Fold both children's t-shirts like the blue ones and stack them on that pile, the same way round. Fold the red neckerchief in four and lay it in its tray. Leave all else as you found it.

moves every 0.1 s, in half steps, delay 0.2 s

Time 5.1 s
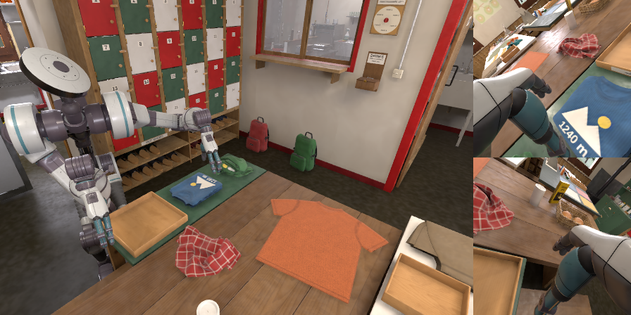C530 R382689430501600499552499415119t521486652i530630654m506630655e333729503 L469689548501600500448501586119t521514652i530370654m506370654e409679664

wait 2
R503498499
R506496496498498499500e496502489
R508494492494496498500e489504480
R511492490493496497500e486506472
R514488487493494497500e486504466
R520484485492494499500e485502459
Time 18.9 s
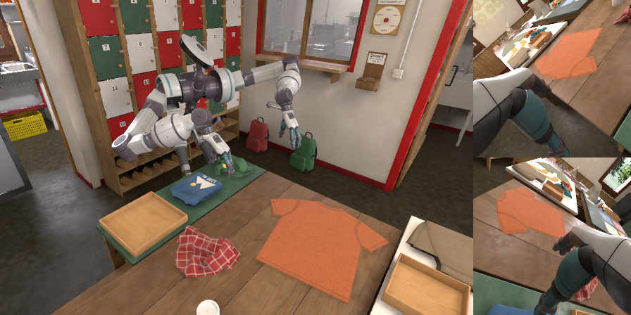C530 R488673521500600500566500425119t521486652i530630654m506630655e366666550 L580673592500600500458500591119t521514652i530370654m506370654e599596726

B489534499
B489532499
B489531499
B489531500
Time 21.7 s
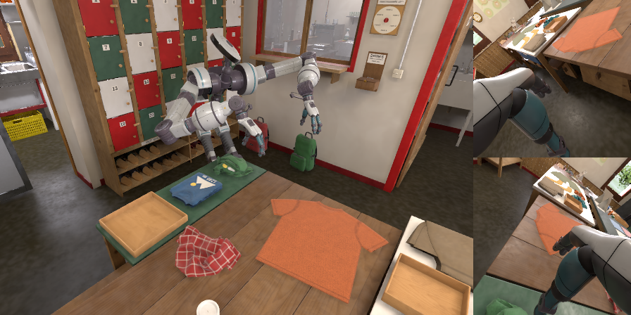C530 R528673568500600500566500425119t521486652i530630654m506630655e406666597 L620673638500600500459500591119t521514652i530370654m506370654e640596772

B501501499
B502503498
B504506496
B505508495
B507509494
B508511493
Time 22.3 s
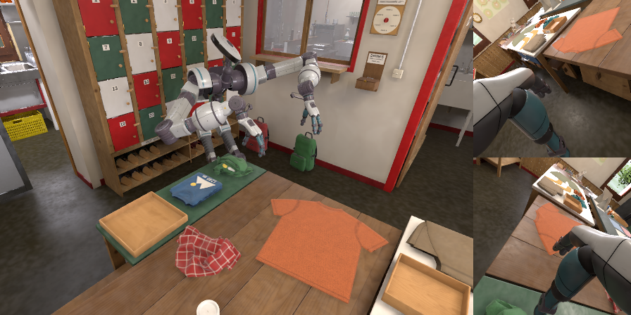C530 R528673567500600500565500424119t521486652i530630654m506630655e406666597 L621673637500600500460500591119t521514652i530370654m506370654e641596771

B509513491
B510515490
B512516489
B514518487
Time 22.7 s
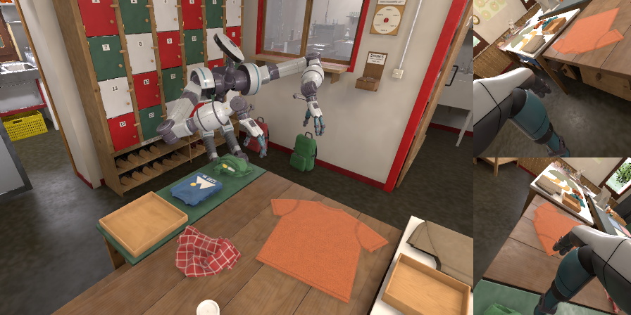C530 R530673565500600500563500423119t521486652i530630654m506630655e408666598 L624673633500600500462500592119t521514652i530370654m506370654e647596767

B515520486
B516522485
B517523484
B518525483
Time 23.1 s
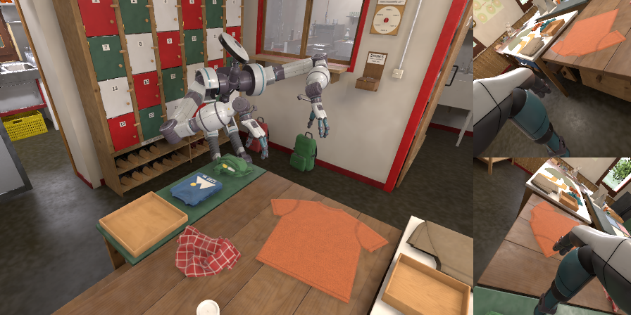C530 R533673562500600500560500420119t521486652i530630654m506630655e412666599 L630673626500600500465500594119t521514652i530370654m506370654e657596759

B519526482
B520528481
B521529480
B523530479
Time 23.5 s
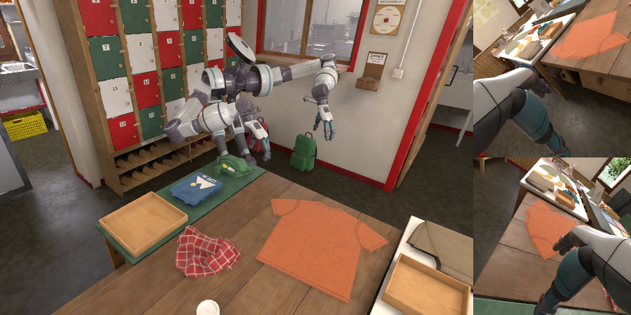C530 R536673557500600500556500417119t521486652i530630654m506630655e417666601 L636673616500600500470500595119t521514652i530370654m506370654e670596748

B524531478
B525533477
B525534476
B526535475
